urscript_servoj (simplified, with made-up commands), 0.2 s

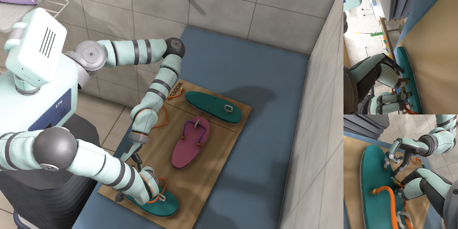R joints 141 21 -147 95 33 44 29, 466 35 837, 13 8 -99, -50 86 1, 0, tips 13 37 102, 15 44 103, 6 37 59. L joints 73 68 -77 136 53 -25 -31, 409 36 836, 65 -41 -64, 54 84 0, 9, tips 13 -24 104, 12 -55 106, 5 -36 63. Torso joints 153. Base. Camera 768 -414 1874, -29 56 -78, 87 49 3
right: servoj([2.4603, 0.3602, -2.5572, 1.6647, 0.5759, 0.7759, 0.5077])
right: rq_move(255)
right: set_thumb([0.013, 0.037, 0.102])
right: set_index([0.015, 0.044, 0.103])
right: set_middle([0.006, 0.037, 0.059])
left: servoj([1.2717, 1.1955, -1.3478, 2.3818, 0.9255, -0.4320, -0.5454])
left: rq_move(227)
left: set_thumb([0.013, -0.024, 0.104])
left: set_index([0.012, -0.055, 0.106])
left: set_middle([0.005, -0.036, 0.063])
set_torso([0.153])
set_base([0.000, 0.000, 0.0000])

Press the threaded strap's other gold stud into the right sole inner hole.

right: servoj([2.4532, 0.3501, -2.5517, 1.6342, 0.5079, 0.8051, 0.5813])
right: rq_move(249)
right: set_thumb([0.012, 0.029, 0.104])
right: set_index([0.013, 0.052, 0.106])
right: set_middle([0.005, 0.037, 0.063])
left: servoj([1.2715, 1.1953, -1.3483, 2.3805, 0.9263, -0.4309, -0.5458])
left: rq_move(228)
left: set_thumb([0.015, -0.024, 0.105])
left: set_index([0.012, -0.054, 0.105])
left: set_middle([0.005, -0.036, 0.062])
